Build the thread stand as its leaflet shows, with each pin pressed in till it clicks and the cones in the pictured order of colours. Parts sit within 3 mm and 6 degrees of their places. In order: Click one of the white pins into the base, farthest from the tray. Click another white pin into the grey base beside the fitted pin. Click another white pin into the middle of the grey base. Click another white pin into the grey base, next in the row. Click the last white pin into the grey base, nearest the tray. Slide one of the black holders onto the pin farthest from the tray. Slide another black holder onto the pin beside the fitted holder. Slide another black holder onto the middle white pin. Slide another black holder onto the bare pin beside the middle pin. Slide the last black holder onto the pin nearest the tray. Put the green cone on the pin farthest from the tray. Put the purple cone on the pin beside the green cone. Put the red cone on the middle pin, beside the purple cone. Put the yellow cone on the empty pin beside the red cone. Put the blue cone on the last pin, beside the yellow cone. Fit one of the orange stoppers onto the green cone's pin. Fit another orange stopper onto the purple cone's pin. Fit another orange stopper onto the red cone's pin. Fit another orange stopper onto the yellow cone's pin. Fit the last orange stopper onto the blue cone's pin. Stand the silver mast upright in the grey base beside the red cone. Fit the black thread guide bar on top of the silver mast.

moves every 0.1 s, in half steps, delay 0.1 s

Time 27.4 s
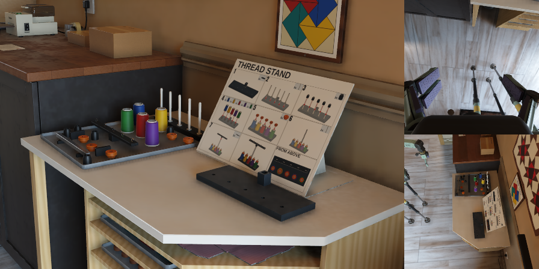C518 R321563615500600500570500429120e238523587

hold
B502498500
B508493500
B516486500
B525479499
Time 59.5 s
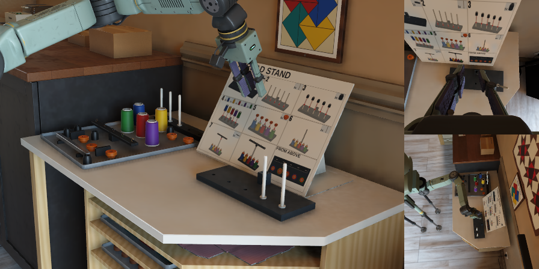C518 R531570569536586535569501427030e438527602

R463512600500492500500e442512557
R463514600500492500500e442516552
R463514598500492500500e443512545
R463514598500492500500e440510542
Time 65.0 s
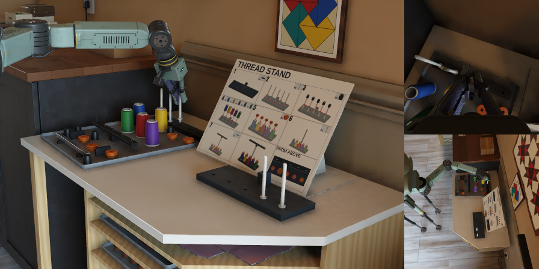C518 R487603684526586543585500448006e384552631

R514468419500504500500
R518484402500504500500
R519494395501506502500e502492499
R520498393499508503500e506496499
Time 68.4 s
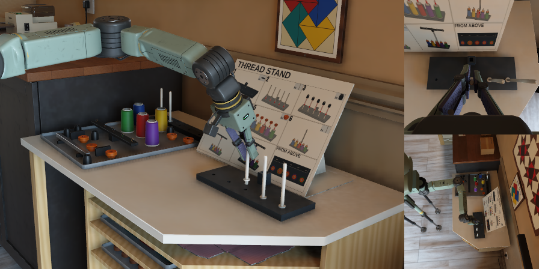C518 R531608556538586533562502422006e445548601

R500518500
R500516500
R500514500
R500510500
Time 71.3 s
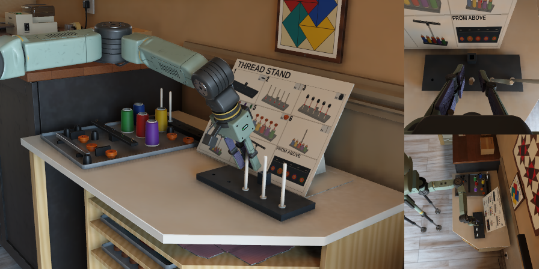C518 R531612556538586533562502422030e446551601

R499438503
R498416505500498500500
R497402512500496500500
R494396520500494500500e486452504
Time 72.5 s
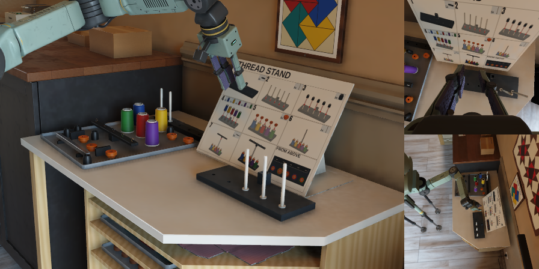C518 R520570587532587538575501434030e426530613

R463514598500488500500e442520541
R463516600500486500500
R463516600500486500500
R463516600500488500500
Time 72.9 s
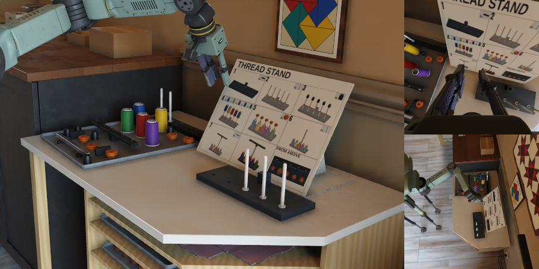C518 R512574608528587541581501442030e413534622

R465514599502488499500
R463514600502486499500
R463514600500486500500e452518519
R463514598500488500500
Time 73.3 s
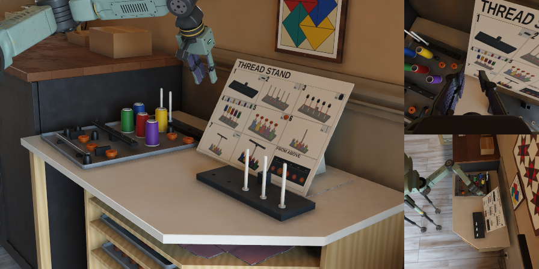C518 R503577631525586544587501450030e402537626

R464516597500488500500
R463516600500488500500
R463514598500488500500
R463514600502486499500
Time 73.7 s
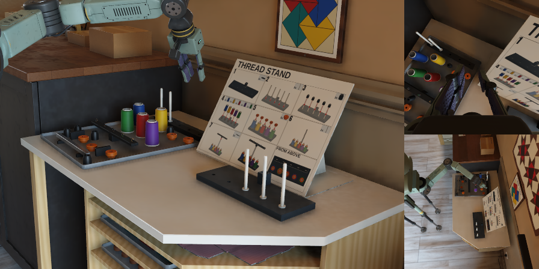C518 R495580652520587545591501458030e393539629

R463514600502486499500e475516507
R464514597500488500500e478516505
R463514598500490500500e485514505
R464514595502490499500e486514504
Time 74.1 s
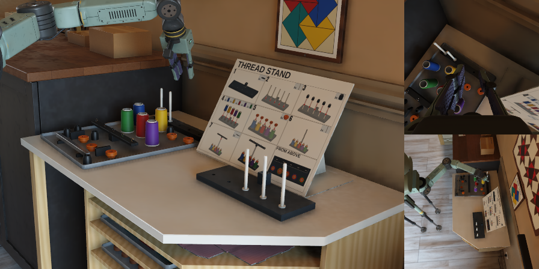C518 R487583674516587547594501466030e389542630

R464516597502492499500
R465522594500494500500
R470532579500496500500
R480542557502498499500
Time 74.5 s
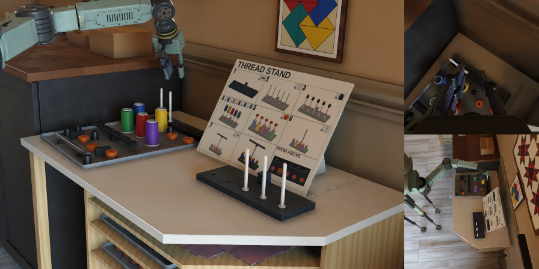C518 R479589694514587547596500471030e388546631

R490544531
R497540512
R501524502
hold
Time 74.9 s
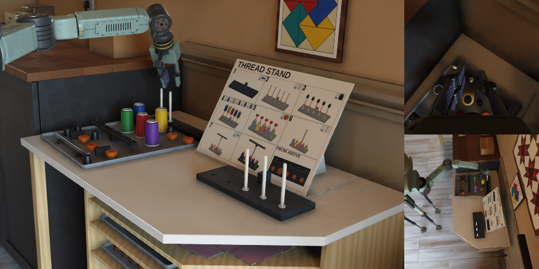C518 R478597699514587548596500472030e387550631

hold
R500500500
hold
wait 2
R500516500
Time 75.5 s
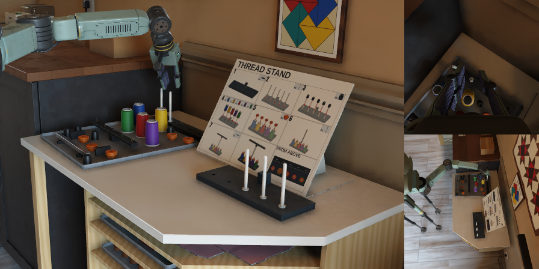C518 R477597699514586548596500472030e387550631

R500532500
R499540503
R498538501
R500540500
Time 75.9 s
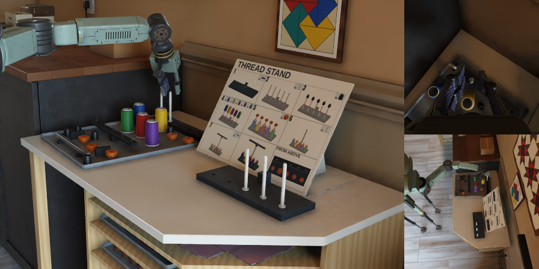C518 R477605699514586548596501472030e387554631

R502540499
R500532500
R500524500
R500512500
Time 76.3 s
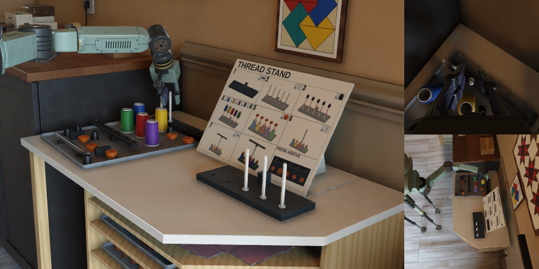C518 R477612699514586548596500472030e387557631

Re497510499
hold
hold
R500500500
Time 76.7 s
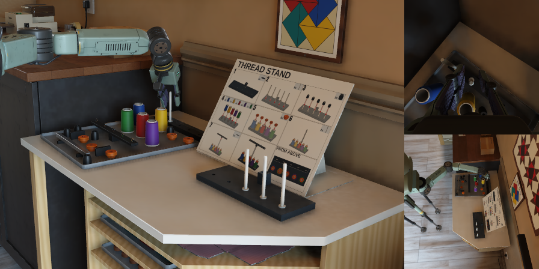C518 R477613699514586548596500472030e387558631

hold
hold
R500500500500500500470
hold
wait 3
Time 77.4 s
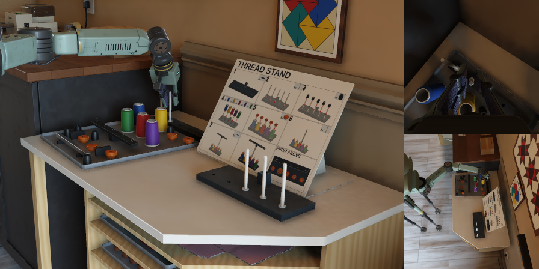C518 R477613699514586548596500472010e387558631

hold
hold
hold
R500490500
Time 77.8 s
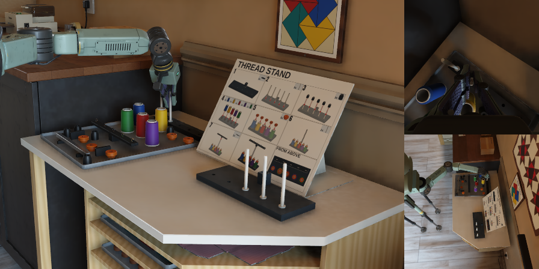C518 R477613699514586548596501472006e387558631

R500472500
R501450497
R503432492
R507426477500502500500
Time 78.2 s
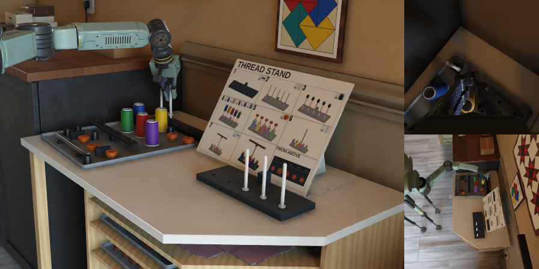C518 R478603698514586548596500471005e387553631

R515426456500504500500
R524440432500508500500
R528462415498510501500
R530480406498512501500e497490499
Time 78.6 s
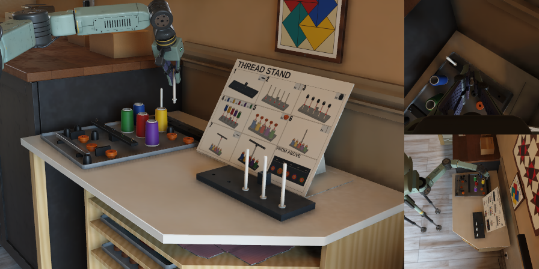C518 R483590684517586548594500466005e385546631

R532494405498514501500e504502500
R535504401500514500500
R535508401500514500500
R533508402499514503500
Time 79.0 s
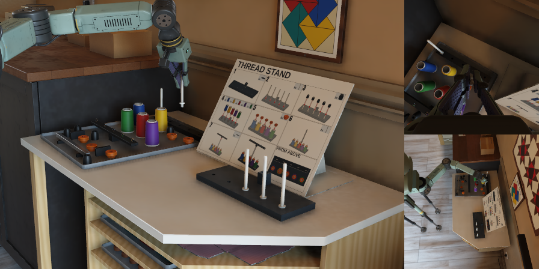C518 R490589662522586546590500456005e387545631

R534508399498516501500
R534508399498516501500
R533506402498514501500
R533506402500514500500e539506494
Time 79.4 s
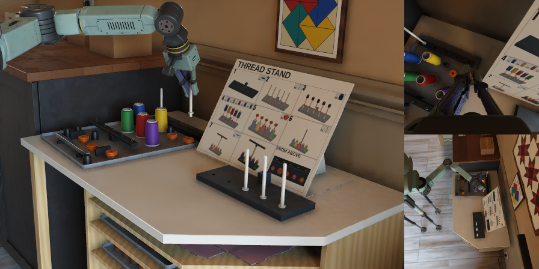C518 R497591640526586543584501446005e392544630

R534508399500516500500
R534508404498516501500
R534506399498516501500
R533506402500514500500
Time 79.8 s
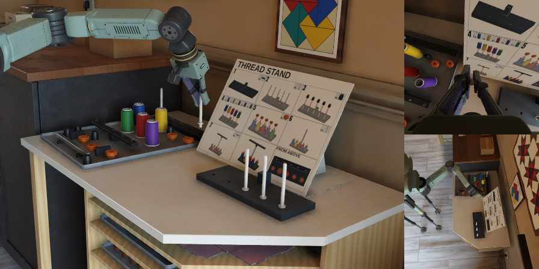C518 R505592618531586539577501437005e402545628

R531506403500514500500
R534506399500516500500e558504478
R533506402500516500500e559506476
R533508402498514501500e560506473
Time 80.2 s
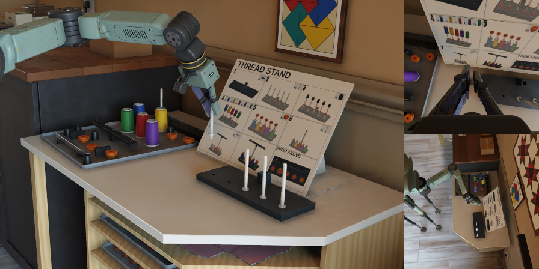C518 R513594596535586536570502428005e415545623

R533506402498514501500
R534510399500512500500
R532518405500508500500
R525530423500506500500
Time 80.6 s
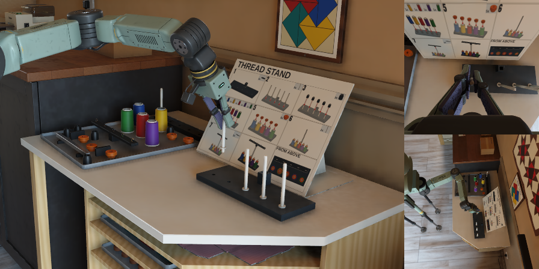C518 R520596575538587533564502423005e429545615

R517544449
R510546474
R504538489e505524498
R499524498e499522503
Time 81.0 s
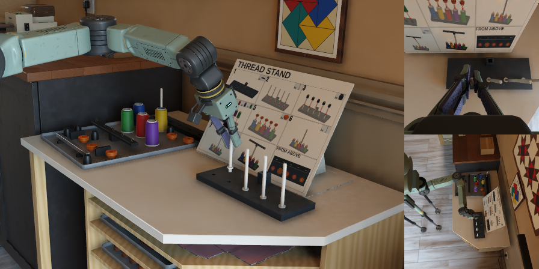C518 R523605567538587532562502422005e435549611

R498510501e497512503
hold
hold
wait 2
R499508503
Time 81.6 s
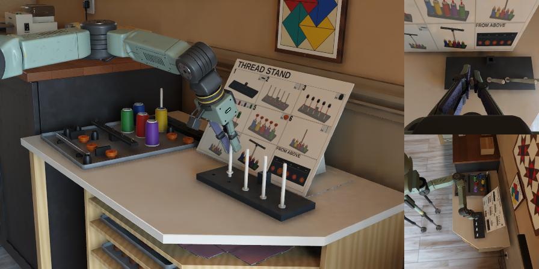C518 R522607567538587532562502422005e435551611

R497514503
R499518503
R499516503
R500516500
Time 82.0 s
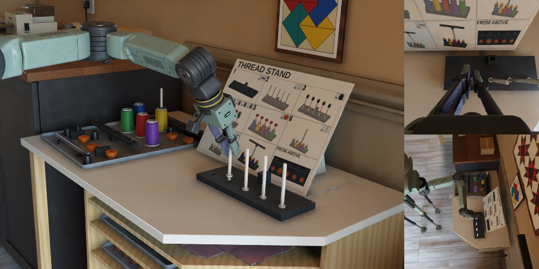C518 R522610568538587532562502422005e434552612

R500514500
R500510500
hold
hold
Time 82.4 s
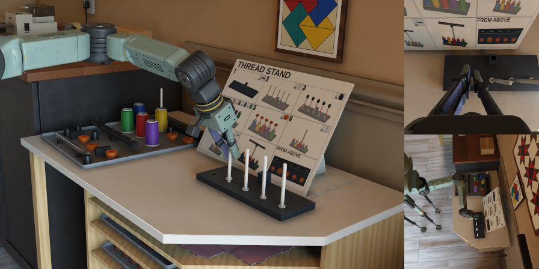C518 R522612568538587532562502422005e435553612

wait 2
R500510500
R500516500
R500520500
R500524500
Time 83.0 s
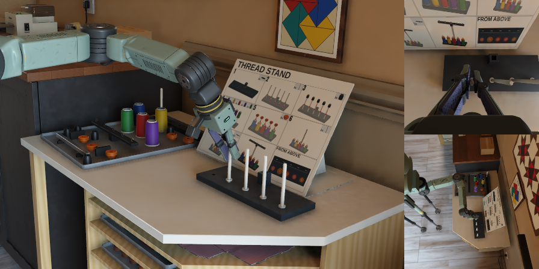C518 R522612568539586532562502422005e435553612

R500522500
hold
R500508500
R500500500
R500498500
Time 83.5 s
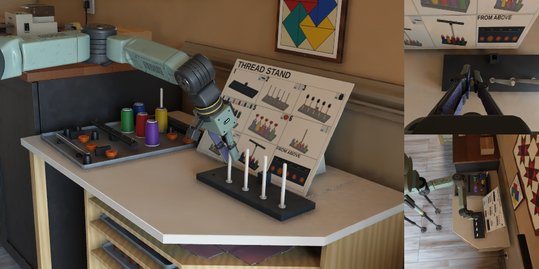C518 R522613568538586533562502422005e435553612

hold
hold
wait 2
R500498500500500500524
hold
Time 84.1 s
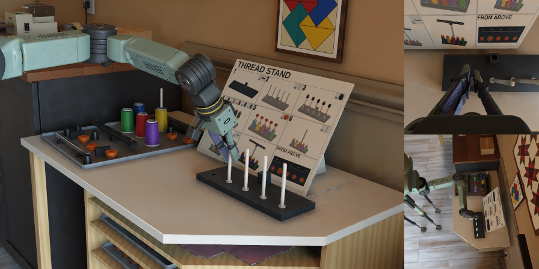C518 R522613568538587532562502422006e435553612

hold
hold
hold
hold
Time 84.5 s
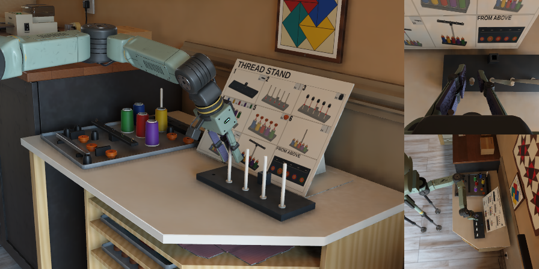C518 R522613568538587532562502422030e435553612

R500486500
R500464500
R499438503
R498416505500498500500
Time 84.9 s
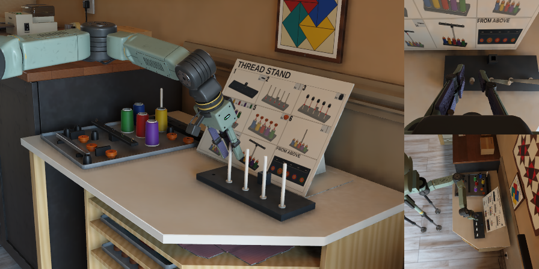C518 R522607568538587532562502422030e434549612

R496404511500496500500e492460501
R494396520500494500500
R489400534500492500500
R485408544500490500500
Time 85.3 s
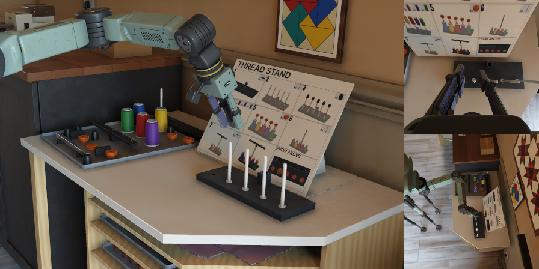C518 R521586571537587533565501424030e431539612

R480424557500488500500
R475444571500488500500
R471466583500488500500e451492528
R467486593500488500500e447506533
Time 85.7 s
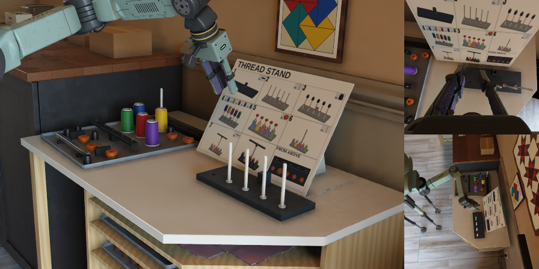C518 R516571585535587536571501430030e421533617

R465502599501488502500
R463512600500488500500
R463516600502486499500
R464514597502488499500
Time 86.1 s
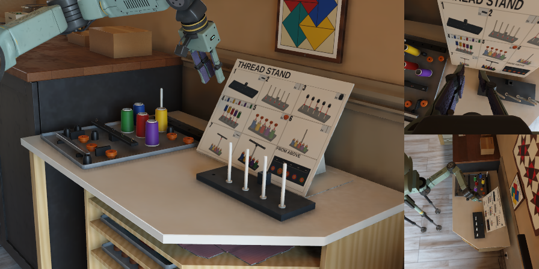C518 R508572607531587539577501437030e408536624

R463514600500488500500e446520522
R464514597500488500500
R463516600500486500500
R464514597500486500500
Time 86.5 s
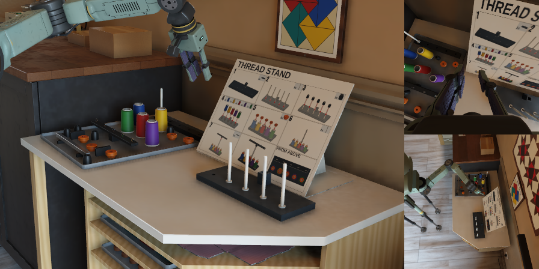C518 R500575629527587542583501444030e396539628

R465514599500488500500
R464516601502488499500
R463516600502486499500e464516507
R463514598500486500500e472518506
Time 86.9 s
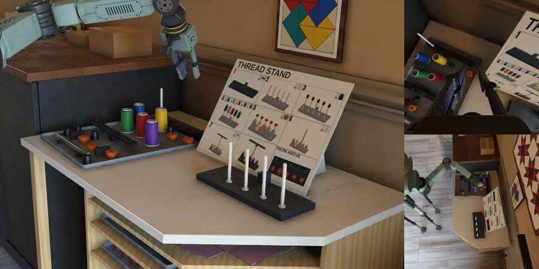C518 R491578651523586545588501453030e388542630

R464514597500488500500e476514504
R463514600500488500500e482514504
R463514598502488499500
R465514599502488499500
